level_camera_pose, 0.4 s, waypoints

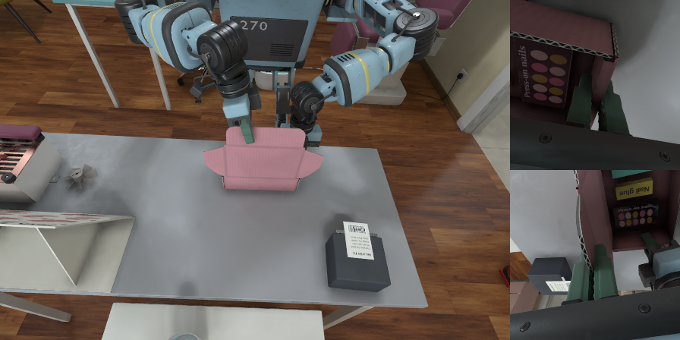R 6 452 433, 26 96 -15, 1 15 99, 2. L 149 632 509, -1 98 -21, 100 1 -1, 9. Base. Camera 693, 3 80 60, 100 -4 0
R501613358526596485501515599002 L537658377499598479600501499009 B500500500

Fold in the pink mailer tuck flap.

R501614360525588459502542591000 L537658377499598479600501499000
